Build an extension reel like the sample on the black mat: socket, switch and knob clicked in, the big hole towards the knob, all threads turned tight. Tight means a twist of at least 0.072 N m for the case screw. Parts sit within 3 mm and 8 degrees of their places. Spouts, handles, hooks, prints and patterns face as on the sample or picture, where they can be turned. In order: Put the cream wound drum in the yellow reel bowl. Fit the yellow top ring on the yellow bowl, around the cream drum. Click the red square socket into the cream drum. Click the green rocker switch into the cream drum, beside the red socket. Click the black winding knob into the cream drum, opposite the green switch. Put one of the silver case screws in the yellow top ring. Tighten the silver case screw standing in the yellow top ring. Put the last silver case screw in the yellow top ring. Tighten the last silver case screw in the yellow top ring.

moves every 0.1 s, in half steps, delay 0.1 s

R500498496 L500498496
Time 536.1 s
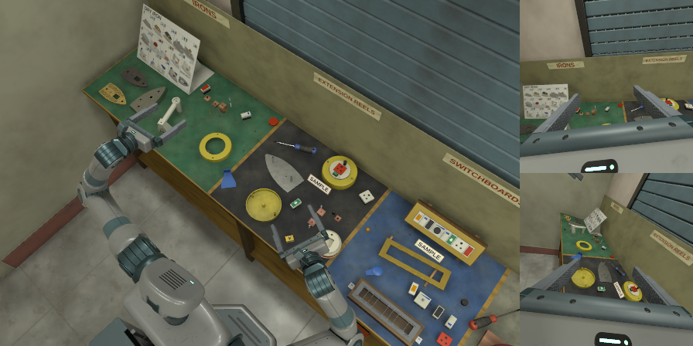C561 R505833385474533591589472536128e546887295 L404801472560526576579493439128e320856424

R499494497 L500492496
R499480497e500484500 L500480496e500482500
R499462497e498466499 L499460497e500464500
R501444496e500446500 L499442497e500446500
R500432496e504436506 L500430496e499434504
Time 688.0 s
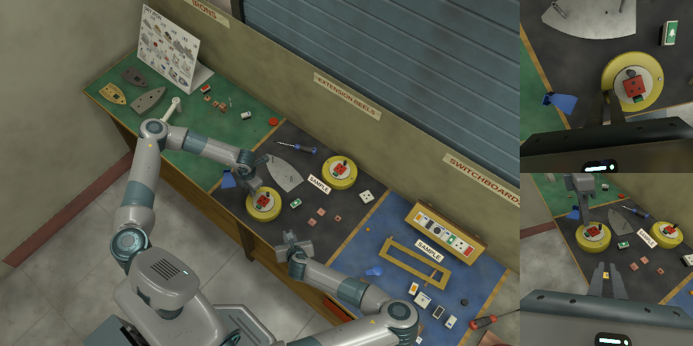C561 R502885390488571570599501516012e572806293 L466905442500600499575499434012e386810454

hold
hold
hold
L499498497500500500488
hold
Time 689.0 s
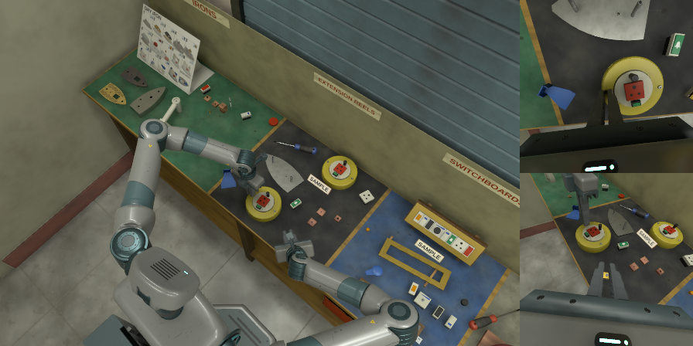C561 R502885390488571570599501516012e572806293 L466905442500600499569499427007e386811454

L497500503500624500500e506492500
L496500505500640500500
L498502506501646498500
L500502506501646498500e508488501
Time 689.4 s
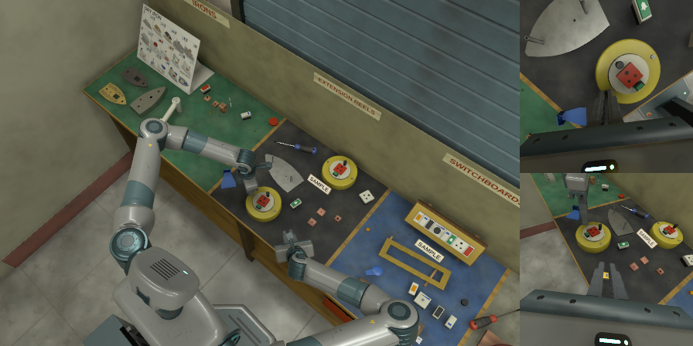C561 R502885390488571570599501516012e572806293 L465905443500600499508499400007e386809454

L502502505501646498500
L502502505500646500500
L505502504502646501500
L506504502502646501500e517490500
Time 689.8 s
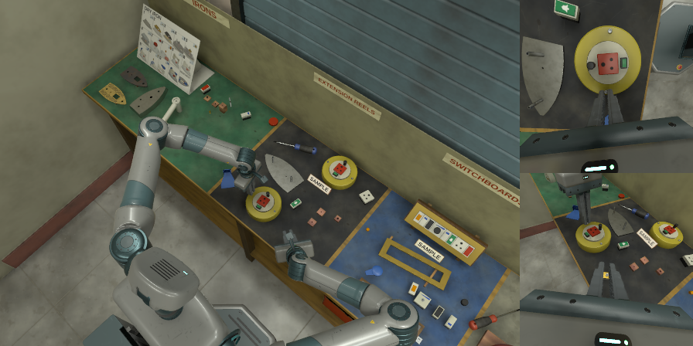C561 R502885390488571570599501516012e572806293 L466905444500600499431500428007e387807455

L506504502500646500500
L506504500500648500500
L507504498501648498500
L508504497501646498500e515496500
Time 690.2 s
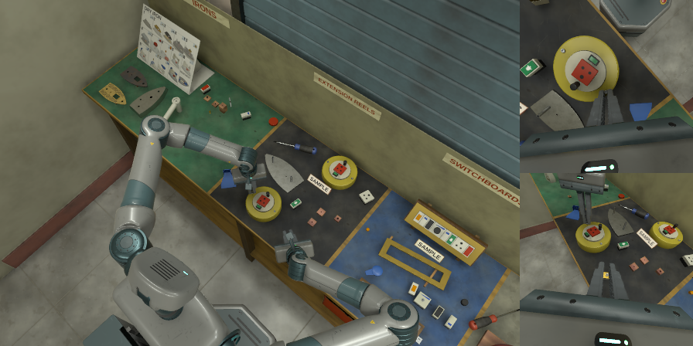C561 R502885390488571570599501516012e572806293 L467905445500600499401500514007e389806455

L508506497501636498500
L506506496500604500500
L503504497500570500500
L501504496500544500500
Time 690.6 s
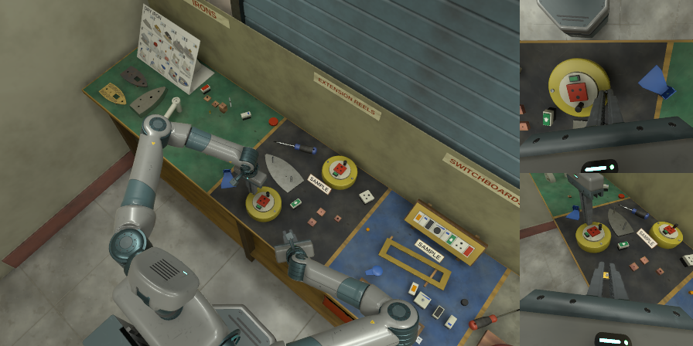C561 R502885390488571570599501516012e572806293 L468905444500600499422500563007e390805455

L501504496501530498500
hold
hold
L501504498500502500500
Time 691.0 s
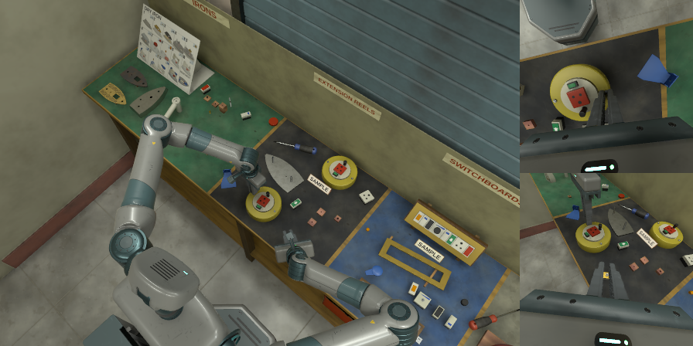C561 R502885390488571570599501516012e572806293 L468905444500600500431500573007e390805455

hold
hold
L499502497
L499498497
hold
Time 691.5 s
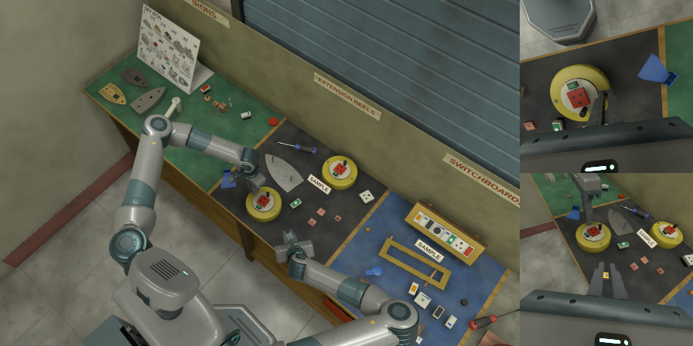C561 R502885390488571570599501516012e572806293 L468905444500600499432500573007e390804455

L499498497500500500510
L499498497500500500505
hold
hold
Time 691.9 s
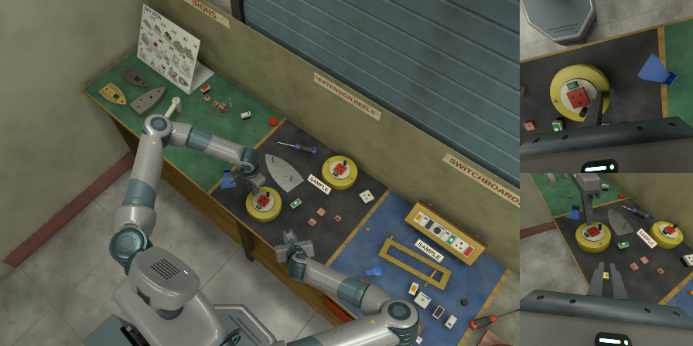C561 R502885390488571570599501516012e572806293 L468905444500600499432500573012e390804455

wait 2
L500498500500476500500
L498498499500458500500
L498498499500458500500e504500500
hold
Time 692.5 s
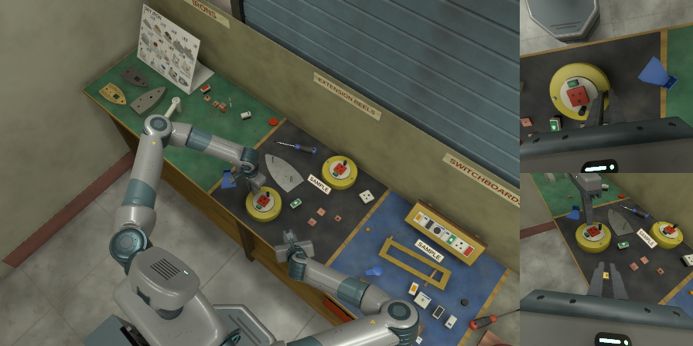C561 R502885390488571570599501516012e572806293 L468905444500600499422500563012e390805455

hold
hold
hold
L499496497503500499488
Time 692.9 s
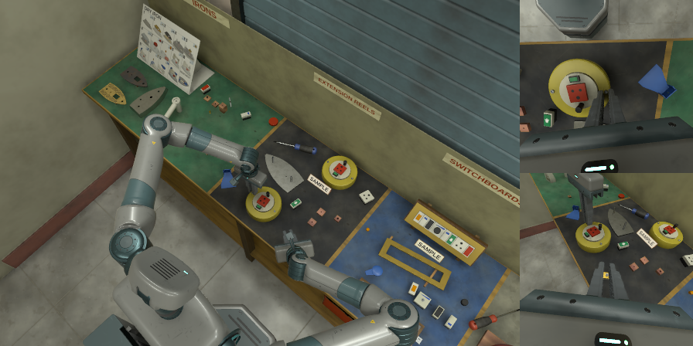C561 R502885390488571570599501516012e572806293 L468905444500600499418500557012e390804455

hold
hold
L499498497500500500500
L501498498500502500500
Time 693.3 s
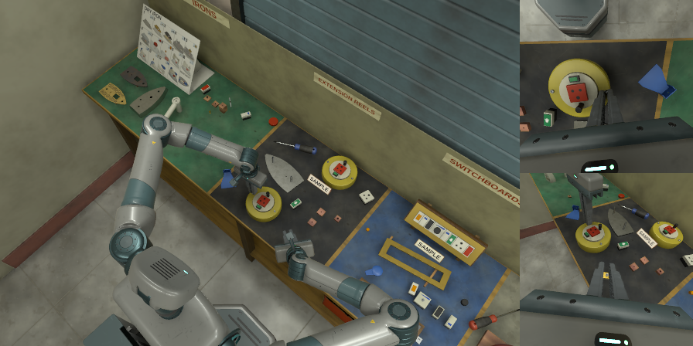C561 R502885390488571570599501516012e572806293 L468905444500600500418500557007e390804455

L501500498500512500500
L501504498500524500500
L501504498500534500500
L501504496500536500500
L501504496500534500500
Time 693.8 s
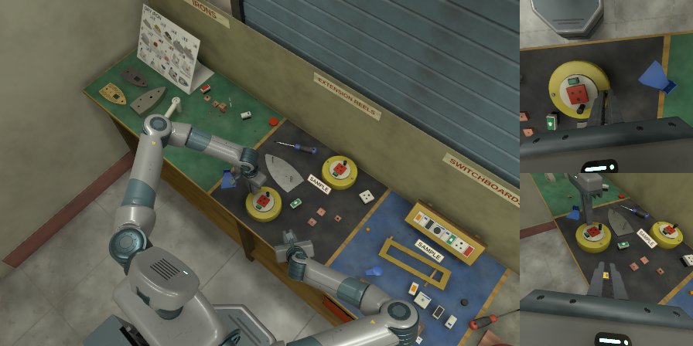C561 R502885390488571570599501516012e572806293 L468905444500600500426500567007e390804455

L500504496500530500500
hold
L499504497
L499504497500504500500
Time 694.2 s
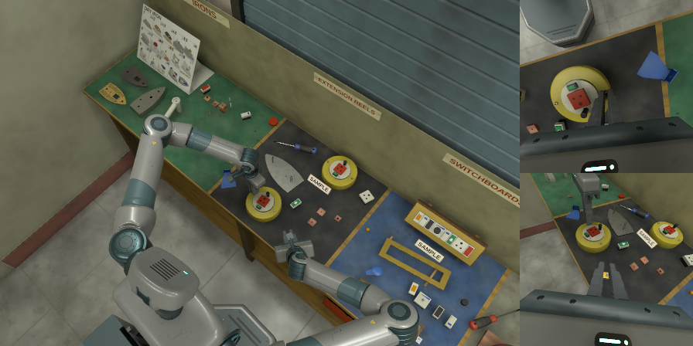C561 R502885390488571570599501516012e572806293 L468906444500600500437500577007e391804455

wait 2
L499500497
L499498497
hold
L499498497500500500510
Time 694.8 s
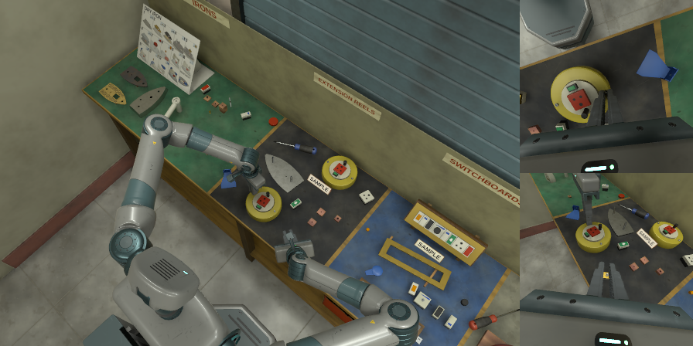C561 R502885390488571570599501516012e572806293 L468906444500600500438500578007e391804455

L499498497500500500505
hold
hold
hold
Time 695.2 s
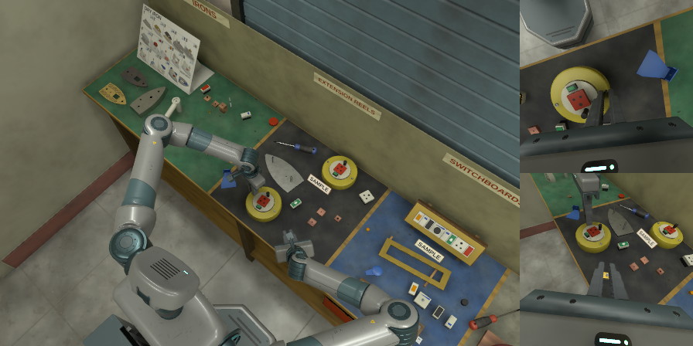C561 R502885390488571570599501516012e572806293 L468906444500600500438500578012e391804455

hold
L499492497
L499486497
L498472499
L499462497
L503452493500496500500
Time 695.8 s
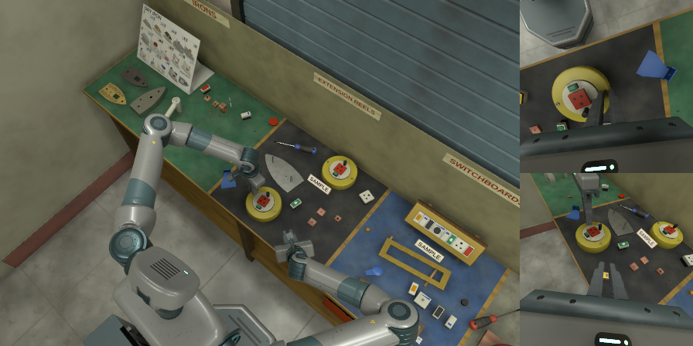C561 R502885390488571570599501516012e572806293 L468903444500600500438500578012e390803455

L510448485500492500500
L522454472500484500500e522476500
L531466459500476500540e536480497
L539484449500470500540
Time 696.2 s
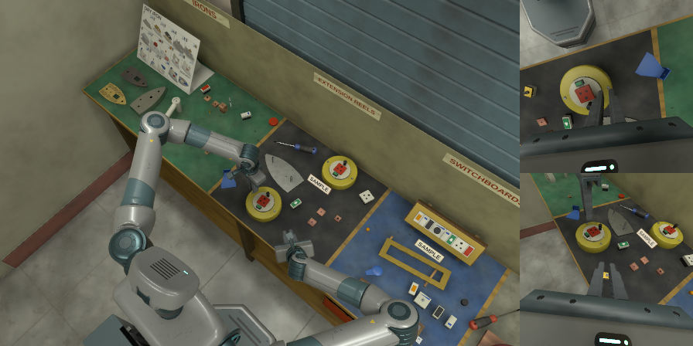C561 R502885390488571570599501516012e572806293 L471895441500600500432500573017e392799455

L541502445500468500540
L536518452500472500500
L527532463500480500500
L515540478500488500500
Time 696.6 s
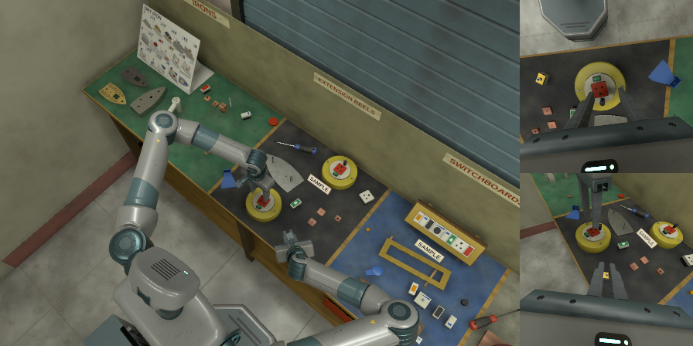C561 R502885390488571570599501516012e572806293 L478897433500600500421500561057e400800454

L506540490
L501532496
L499522497
hold
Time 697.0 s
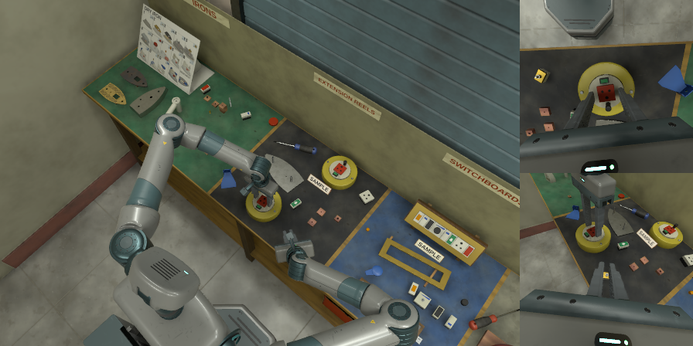C561 R502885390488571570599501516012e572806293 L479903432500600500419500559057e402804453

hold
L498500499
hold
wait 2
L499498497500500500460
